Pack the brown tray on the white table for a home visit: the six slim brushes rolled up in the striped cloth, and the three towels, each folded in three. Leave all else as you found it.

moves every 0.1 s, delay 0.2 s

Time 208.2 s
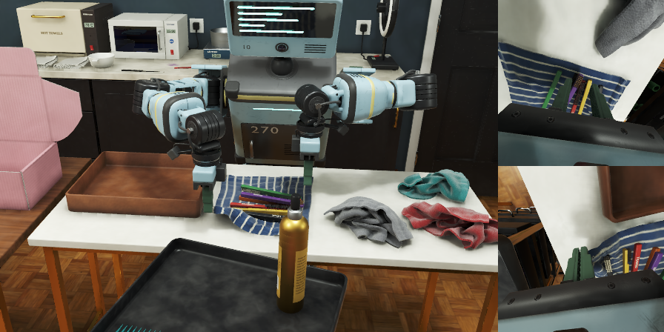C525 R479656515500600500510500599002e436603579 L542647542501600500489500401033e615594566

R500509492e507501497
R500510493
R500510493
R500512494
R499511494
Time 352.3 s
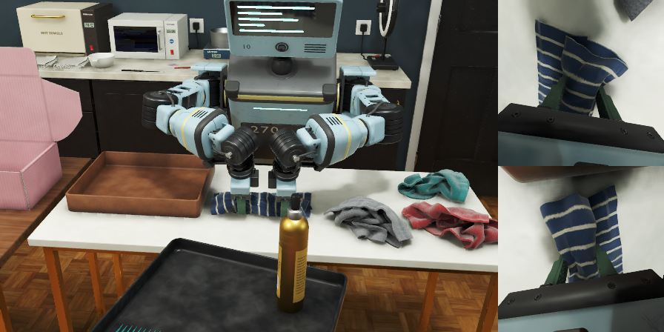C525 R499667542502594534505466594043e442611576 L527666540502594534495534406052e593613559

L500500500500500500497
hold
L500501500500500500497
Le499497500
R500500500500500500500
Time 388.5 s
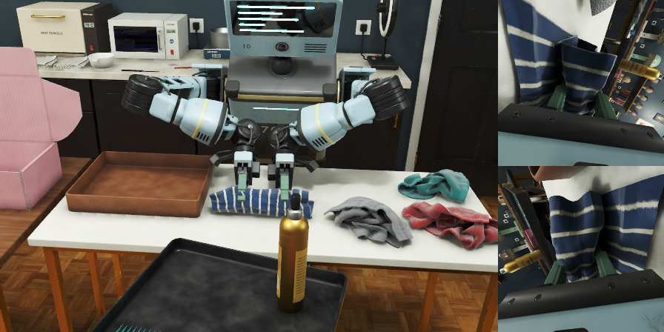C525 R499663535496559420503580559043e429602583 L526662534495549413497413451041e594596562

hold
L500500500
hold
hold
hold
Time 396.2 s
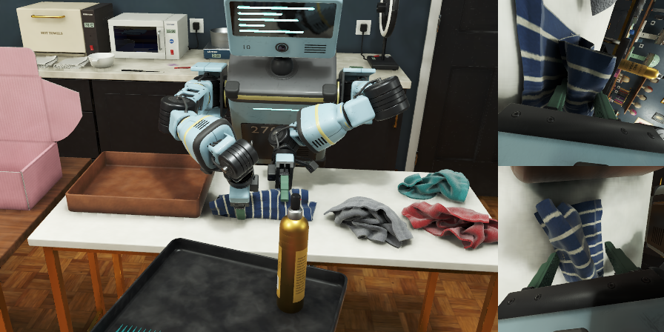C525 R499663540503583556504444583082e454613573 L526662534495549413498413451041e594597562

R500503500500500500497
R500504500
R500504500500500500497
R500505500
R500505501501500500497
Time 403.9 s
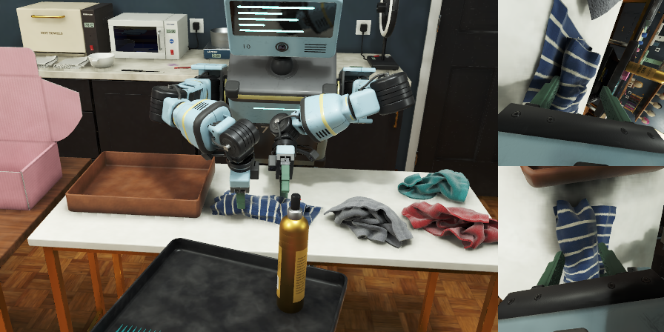C525 R499658538502593538505462592060e447606575 L527658538496561421497421439072e598594563

R501492508486500500497 L500496504514500499500
R501493509486500500500 L499495503514500500497
R501495513487500500497 L501494504515500500500
R501498516488500501500 L501492506516500499497
R501500517489500501497e486488511 L500491506516500499500
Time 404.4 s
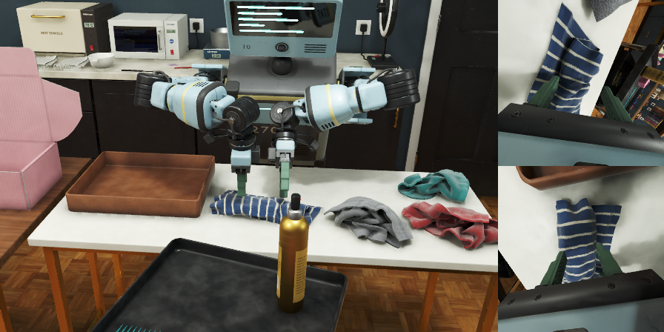C525 R499653541501599511505489599053e437598581 L527656540496578437496437422073e602591564

R500501517489500500500 L500491506515499499497
R500501513492500500497 L501495506513500500500
R500501509495500500500 L500499507510500500497
R501502506497500500497 L500501506509500500500e500500500
R500502506497500500500 L500501506508500500497
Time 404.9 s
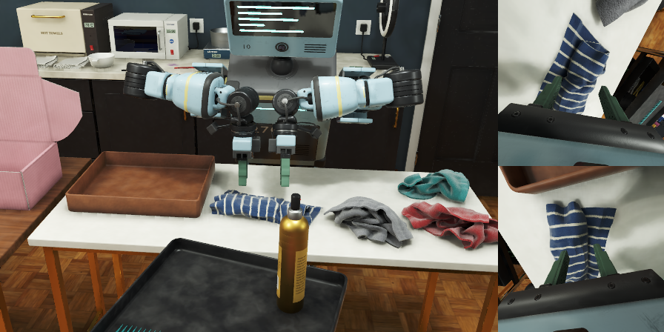C525 R500653550500599490505510599044e429593586 L527651544498592461495461408067e605591565

R500502506497500501497 L500501506508500499500
R500501506496500501500 L500502507508500499497
R501501504498500500497 L500502505507500500500
R500501503 L501503504505500500497
R500501502500500500497 L501503504503500500500
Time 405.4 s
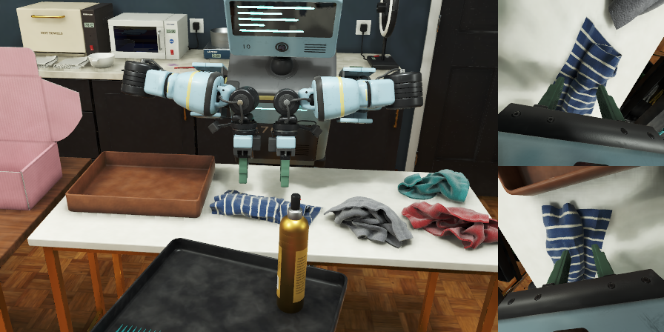C525 R500654553499599483505517598038e428592588 L527652547499597476495476403058e605593564

R500501502 L500502504503500500497
R500501501500500500497
L500500500501500500497
R500500500500500500497
L500500500500500500497
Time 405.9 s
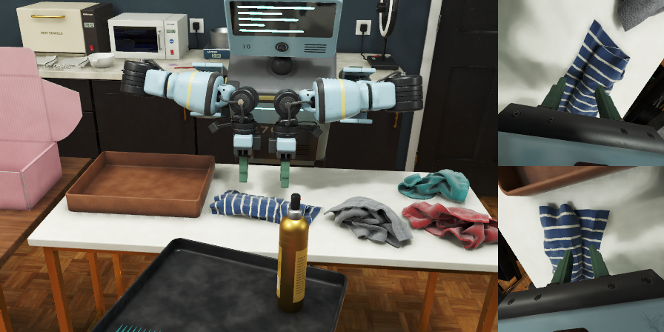C525 R500654554499598483505517598029e427592588 L527653549499598483495483402052e605594564

R500500500500500500497
R500500500 L500500500500500500497
R500500500500500500496
R500501500 L500501500500500500496
R501502501500501500495 L500503501500501500500
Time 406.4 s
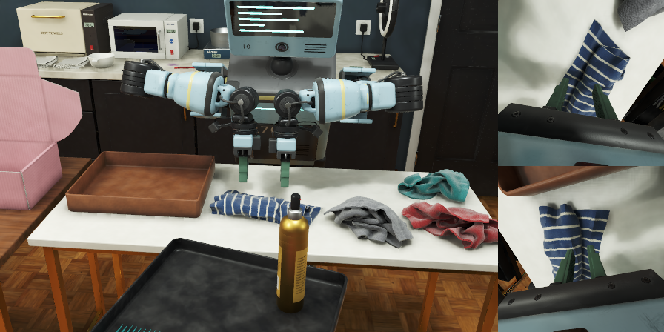C525 R500654554499598483505517598023e427592588 L527653549499599483495483402043e605594564

R501505502501503500500 L500506501500503500496
R501508503501505500500 L500508500501505500500
R501510504501506500500 L501509500501506499496
R501510504501506500500 L501510500501506499500
R501510504501506500500 L500510501501506500496
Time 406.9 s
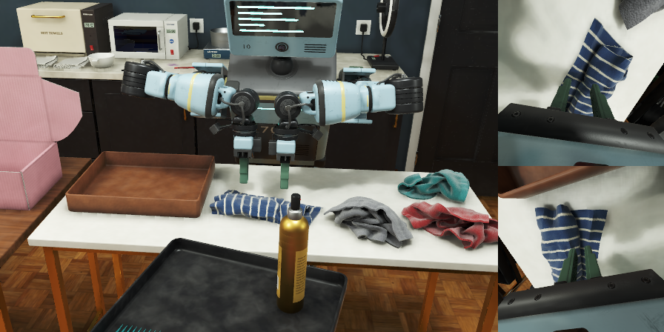C525 R500656555498599483509517598014e428593587 L527655549498599484491484402035e605596563

R501510504501506500497 L500510501501506500500
R501511503501505499500 L501511501501505500496
R501511502501504499500 L501512500501504500500
R500512501501503500500e502502498 L500513500501503500496
R500514500 L500513500
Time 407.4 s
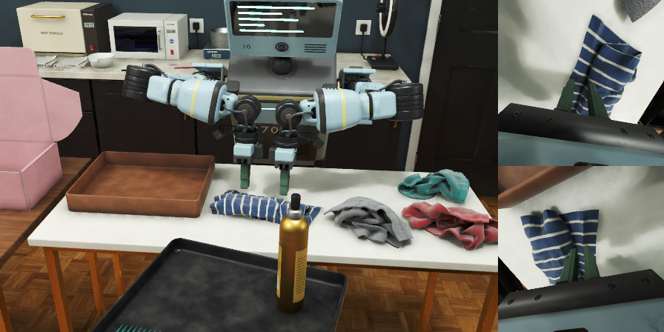C525 R501662557497599485520515597011e429595586 L528661550497599486480485403023e606600562

R500513500500501500500 L500512500500501500496
R500511500 L500511499e498503499
R500508499 L499509499500500500497e498502499
R500505499 L500505499e499501500
R500503500 L500503500
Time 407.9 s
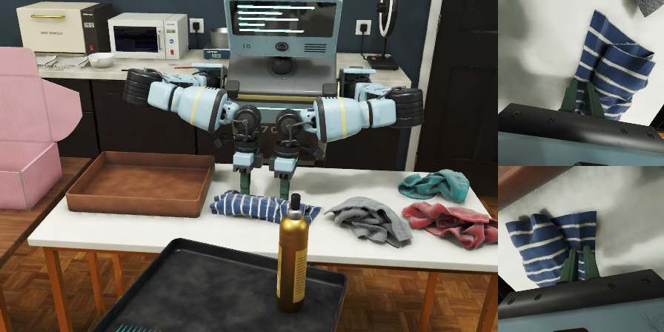C525 R501668557497599486523514596011e430597584 L528667550497599487477486404015e606603562

hold
hold
R500502499501500500505 L500502499501500500505
R499502498502500499510 L500502498502500499510
R499502497503500499500 L500502498503500499500
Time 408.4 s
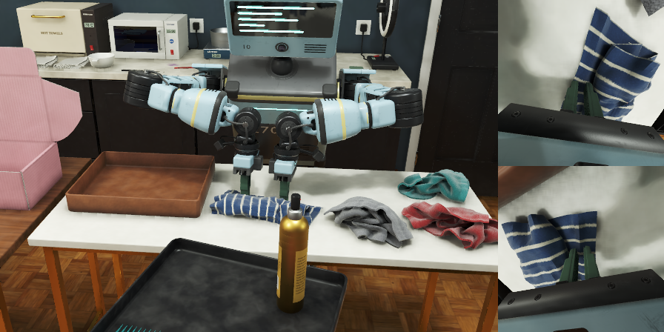C525 R501669557497599486523514596011e430598584 L527668549497599487477486404012e606603562

R499502497503500500505 L500502498503500499505
R499502497502500500500 L500502497
R499502497502500500505 L500502497502500499505
R499502497
R499502498501500500505 L499502498501500500505
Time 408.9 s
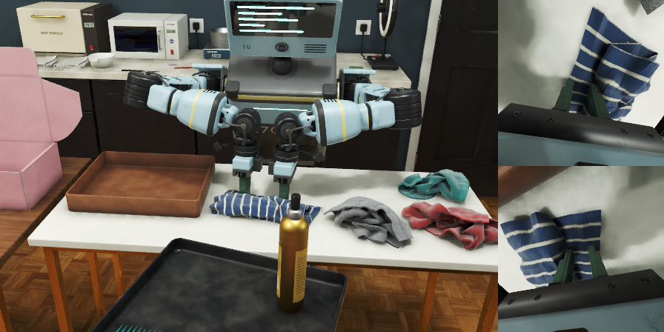C525 R501669556498600491523510597026e430599584 L527668548498600491477490403027e605604561

R499502497501500499500 L499502497501500500500
R499502497501500499505 L499502497501500500505
R499502497501500500500
R499502498501500500505 L500502498501500499505
R499502497 L500502497
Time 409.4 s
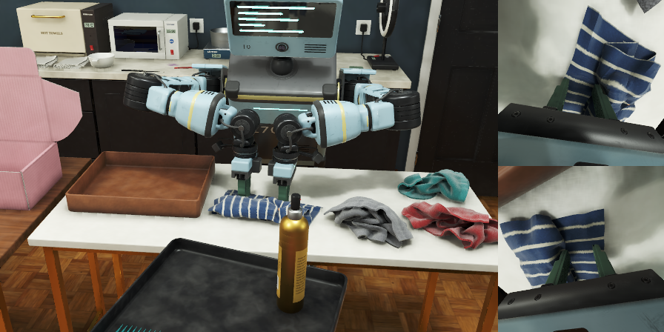C525 R501669555499600493524507597041e429600584 L527669547498600494477493403042e604605561

R499502497500500500505 L500502497500500500505
L500502497500500500500
R499502498501500500504 L500502497500500500505
R499502497 L499502497
R499502497500500500505 L499502497500500500505
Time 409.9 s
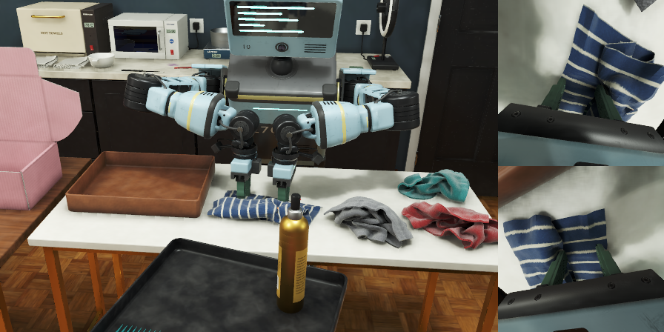C525 R500669554499600494523506597051e430601583 L527669546499600495477495403052e604605561

R499501497
R499502497500500500505 L500502498500500499505
R499502497 L500502497
R499502497500500500505 L500502497501500500505
R499502497 L500502497
